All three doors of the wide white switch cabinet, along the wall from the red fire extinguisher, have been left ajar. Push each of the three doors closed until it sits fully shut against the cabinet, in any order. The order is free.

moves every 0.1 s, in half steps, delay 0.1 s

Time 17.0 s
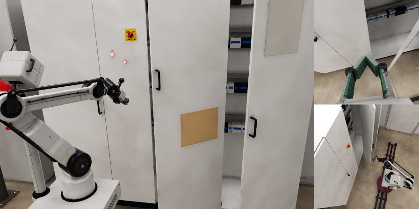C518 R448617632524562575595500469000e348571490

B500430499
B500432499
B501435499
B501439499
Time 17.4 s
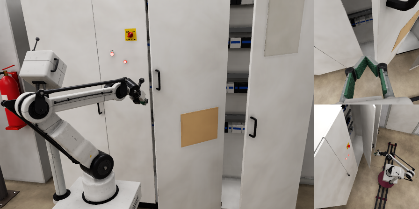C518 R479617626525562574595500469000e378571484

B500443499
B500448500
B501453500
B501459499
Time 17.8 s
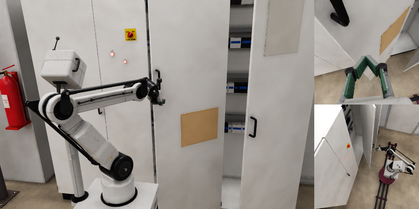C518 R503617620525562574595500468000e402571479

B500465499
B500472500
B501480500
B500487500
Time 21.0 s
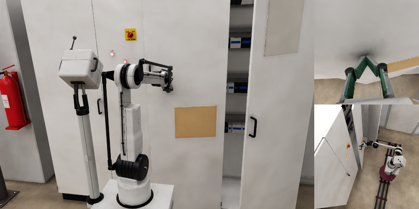C518 R516617696510563577599500487000e466553531

R504498565500506500500
R504500554500506500500
R504500546
R502500538502504500500
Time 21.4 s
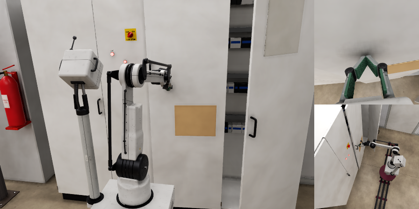C518 R516617708513563577599500483000e469554541

R503500534
R504500528500504500500
R503500524
R503500516
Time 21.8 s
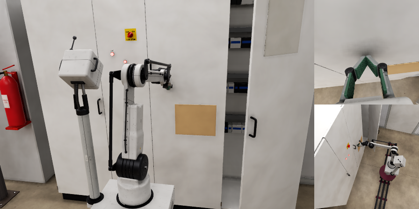C518 R517617714515562577598500481000e470556546

hold
R502500508
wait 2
R503500475
R503500442502502500500
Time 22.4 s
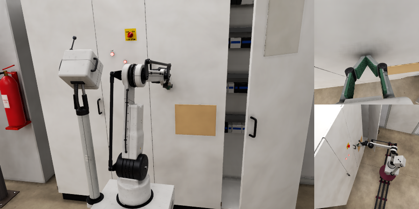C518 R517617715516563576598500480000e470556548

R504500399502504500500
R503498376
R503500368500504500500
R505500364500504500500
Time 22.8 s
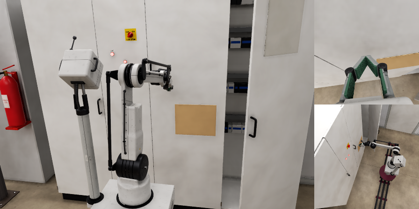C518 R518617702517562577598500478000e467554536

R504500362498504500500
R502502362498504500500
R504500362498504500500
R505502364500504500500
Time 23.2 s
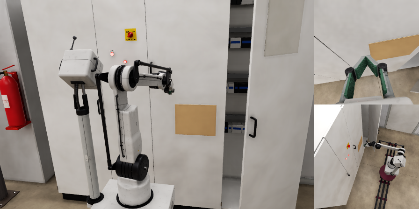C518 R518617678519562576597500476000e460553515

R505502364500506500500
R505502364
R503500364498504500500
R505500364498504500500
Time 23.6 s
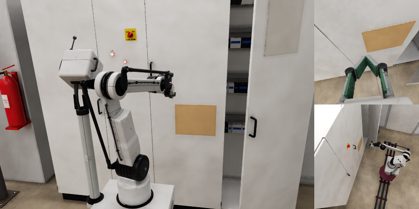C518 R519617655521562576596500474000e449556496

R505500364498506500500
R505502366
R503502376500504500500
R503500395
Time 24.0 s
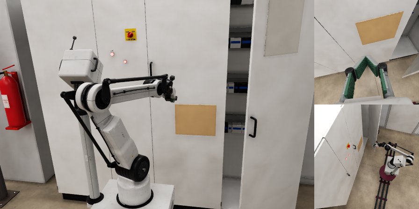C518 R520617632522562575596500471000e434564480

R501500432
R501500467
hold
hold
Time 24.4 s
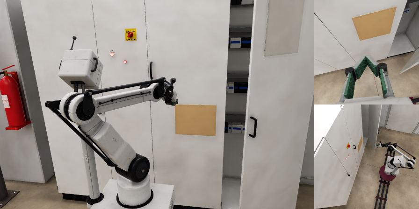C518 R520617618523562575596501470000e422571475

hold
hold
R500500500500502500500
hold
B500497500
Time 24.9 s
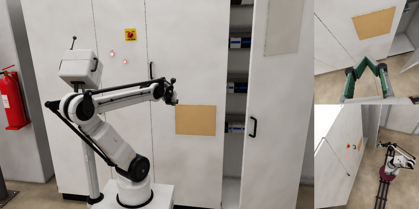C518 R520617618523562575595500470000e422571475

B501490500
B501482500
B500474500
B500467499
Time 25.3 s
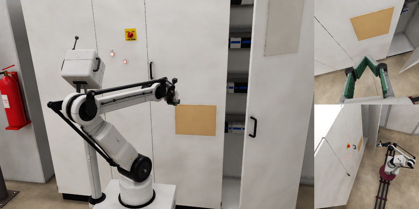C518 R524617617524562575595500469000e426571474

B500460499
B501455500
B501449500
B501444499
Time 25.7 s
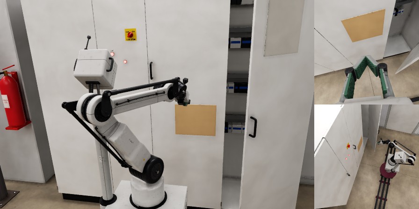C518 R541617613524562575595500469000e442571471

B501440499
B501436499
B501433500
B501430500
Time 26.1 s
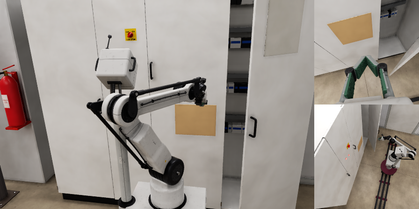C518 R566617608524562575595500469000e467571466

B501429499
B501428499
B501429499
B501430499
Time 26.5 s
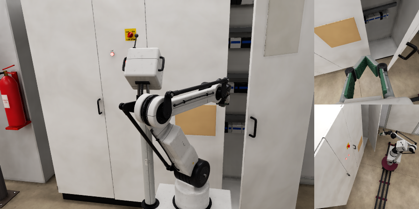C518 R597617602524562575595500469000e497571459

B502431499
B502433499
B501436500
B501441500
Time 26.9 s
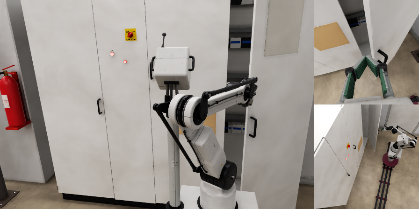C518 R627617596524562575595500469000e527571454

B501445499
B501450499
B501456500
B501463500
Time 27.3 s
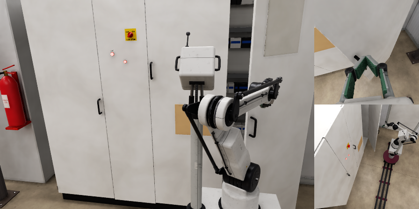C518 R651617590524562575595500469000e550571449

B501470499
B500476499
B500483500
B501491500
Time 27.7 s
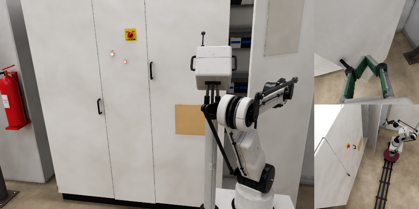C518 R665617588524562574595500468000e564571446

hold
hold
hold
hold
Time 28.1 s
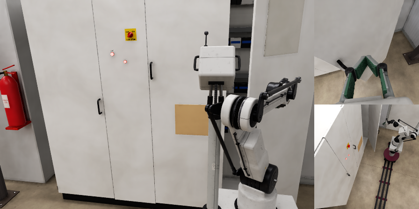C518 R667617587525562575595500468000e566571446

hold
R506500527500490500500
R514500558500478500500
R521500592500466500500
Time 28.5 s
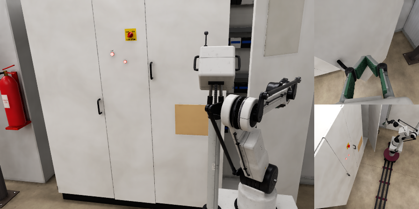C518 R667617588524562575595500469000e567570446

R524500609500460500500
R523500614500458500500
R518500613500460500500
R507500601500470500500
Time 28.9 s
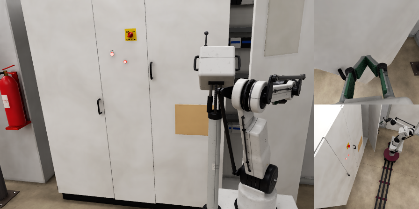C518 R670617605508562578600500490000e581559462

R494500588
R482500580
R474500580500502500500
R468500592500508500500
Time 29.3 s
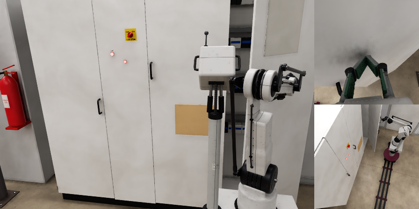C518 R670617621497562578600500503000e594555475

R466500607500512500500
R466498609502512500500
R469498612502512500500
R476500615502512500500
